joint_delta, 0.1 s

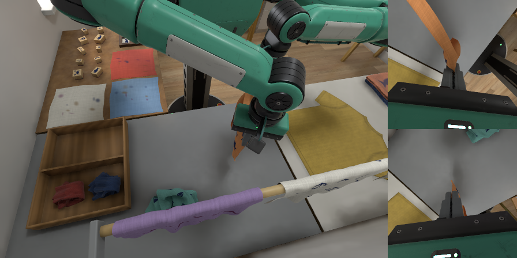R joints 114 20 -116 85 -65 76 -96, 644 -79 291, 0 0 -100, -47 -89 0, 2. L joints 92 25 -82 116 -85 93 -159, 464 18 292, 2 -9 -100, -94 -35 1, 2. Torso joints 652. Base. Camera 826 -283 719, -50 15 -85, 24 97 3

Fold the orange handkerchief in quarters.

R484470516473491510424498 L497496498509498498505498
